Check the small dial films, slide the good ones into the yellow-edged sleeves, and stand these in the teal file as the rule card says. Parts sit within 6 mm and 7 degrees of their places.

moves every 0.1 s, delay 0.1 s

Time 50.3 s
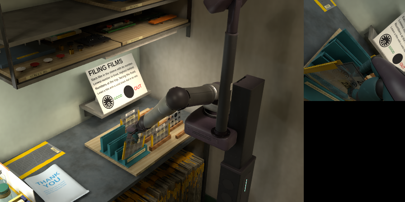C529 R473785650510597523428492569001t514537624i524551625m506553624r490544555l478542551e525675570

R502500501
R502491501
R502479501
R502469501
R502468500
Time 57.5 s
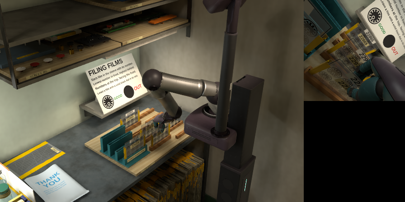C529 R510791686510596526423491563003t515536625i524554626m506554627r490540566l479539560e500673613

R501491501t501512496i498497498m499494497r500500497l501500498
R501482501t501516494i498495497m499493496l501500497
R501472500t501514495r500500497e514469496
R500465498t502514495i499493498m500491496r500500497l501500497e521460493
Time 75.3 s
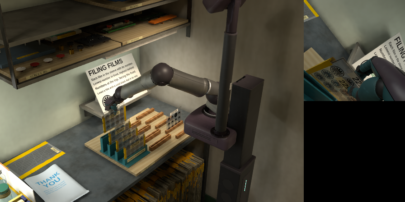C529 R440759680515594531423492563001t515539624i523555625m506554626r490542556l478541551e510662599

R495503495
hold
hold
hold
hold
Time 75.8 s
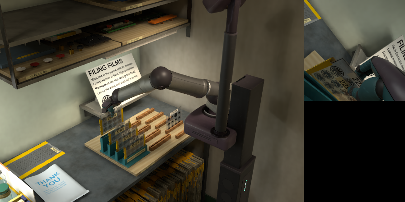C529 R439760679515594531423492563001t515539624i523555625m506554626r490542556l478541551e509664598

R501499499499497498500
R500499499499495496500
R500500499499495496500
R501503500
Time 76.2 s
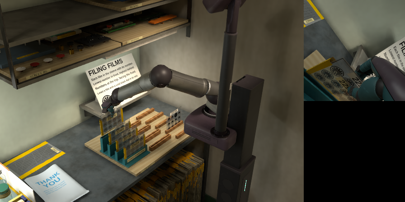C529 R438760679517594531420495559001t515539624i523555625m506554626r490542556l478541551e509662601

R501507499
R501509499
R499509498
R498508497
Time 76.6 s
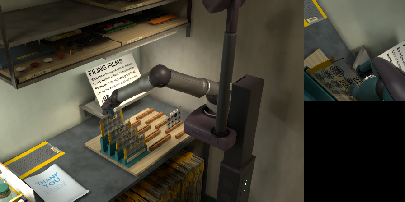C529 R438763678517594531419496559001t515539624i523555625m506554626r490542556l478541551e508664601

R500509499498500502500
R504513502497500503500
R506517505496500504500
R506519505496500504500
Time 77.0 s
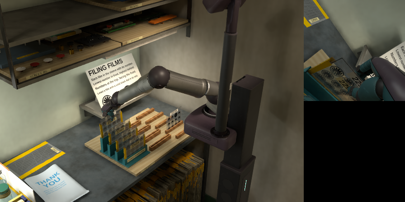C529 R438769679514595527419495559001t515539624i523555625m506554626r490542556l478541551e506665603

R504516503
R503510502
R502505500
hold
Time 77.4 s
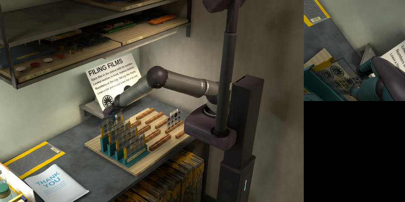C529 R439773679513596526420495559001t515539624i523555625m506554626r490542556l478541551e505666605

hold
hold
R501498500t500506498i500497499m500496498
R501496500t501500500i500499500m500499500
R501486500t500498500i500502500m500502500
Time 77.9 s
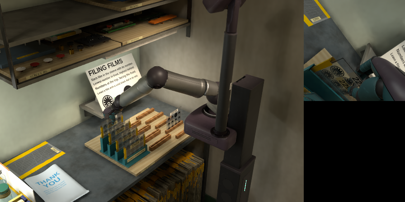C529 R439772679513596526420495559002t515538625i524555625m506554626r490542556l478541551e505666605

R502474500t500496500i500504500m500505500
R502457500t500491499i501511499m500513499r500499502l500499501
R503444499t500479499i500521500m500522499r500497503l500498505
R510439493t500482500r500498506
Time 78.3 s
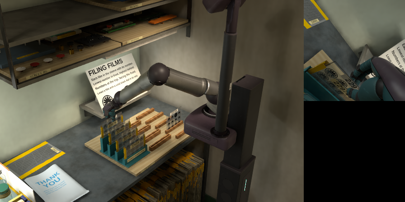C529 R439762679512596526420495559016t515532624i524562625m506563625r490542557l478541551e510657605

R520442485r500499504
R532457473i500503500r500500503
R541472466r500500502l501500502
R539485468r500500502
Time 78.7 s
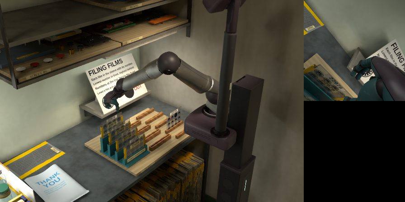C529 R448743671512596526419494559047t515516624i524578625m506578625r490540562l478539556e523645599

R531492475r500500502
R518496486r500500502l500500502
Rr500500502
R503499499r500500502l500500502
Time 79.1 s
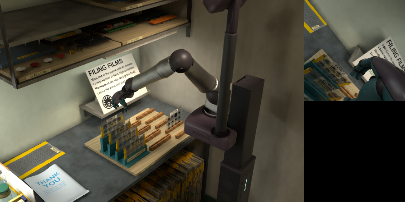C529 R456741665512596526419494559047t515516624i524578625m506578625r490540564l479539558e531642593

hold
hold
hold
hold
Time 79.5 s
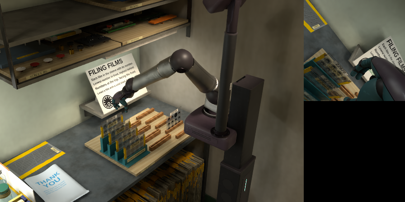C529 R456741665513596526420495559047t515516624i524578625m506578625r490540566l478539560e531642593

hold
hold
hold
hold
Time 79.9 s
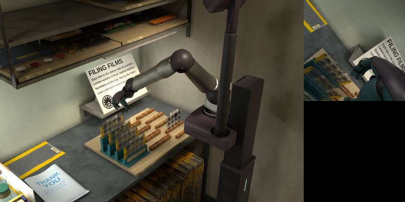C529 R456741665513596526420495559047t515516624i524578625m506578625r490540566l478539560e531642593

hold
hold
hold
hold
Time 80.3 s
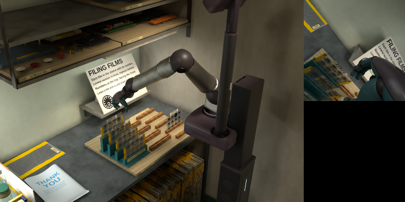C529 R456741665513596526420495559047t515516624i524578625m506578625r490540566l478539560e531642593

done
